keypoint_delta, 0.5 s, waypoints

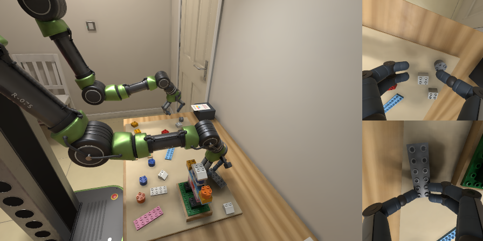R 154 563 468, -3 100 -2, -86 -4 -51, 18, tips 0 -18 129, 12 17 131, -12 17 130. L -24 527 884, 0 100 0, 88 0 48, 48, tips 0 33 129, 12 -32 131, -12 -32 130. Base. Camera 601, 3 55 84, 100 -5 0

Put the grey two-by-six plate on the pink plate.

R475487528476500484517498485t500504498i500496498m500497499 L500500500504500502496500498t500500500i500500499m500500500 B500500500
